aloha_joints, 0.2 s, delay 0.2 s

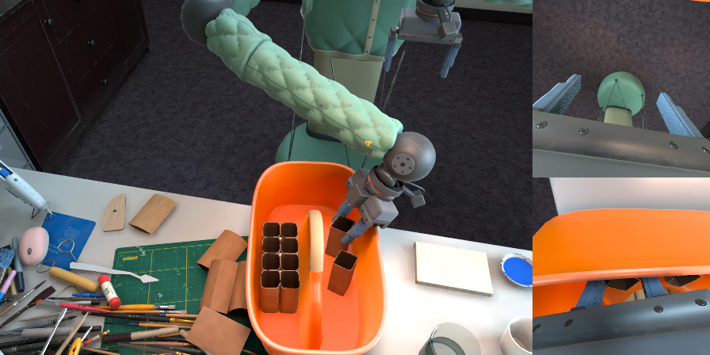R joints 96 12 -104 78 78 -97 131, 895 29 93, 18 -41 -89, 91 42 -1, 44. L joints 103 47 -83 126 107 -98 81, 579 135 287, 0 0 -100, 0 -100 0, 110. Torso joints 528. Camera 1423 -26 797, -66 -13 -74, -20 98 0
[1.805, 0.821, -1.455, 2.203, 1.862, -1.706, 1.411, 1.00, 1.683, 0.203, -1.818, 1.363, 1.368, -1.685, 2.282, 0.40, 0.528]

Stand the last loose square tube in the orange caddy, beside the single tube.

[1.805, 0.821, -1.455, 2.204, 1.862, -1.706, 1.412, 1.00, 1.684, 0.207, -1.818, 1.367, 1.367, -1.685, 2.282, 0.39, 0.528]
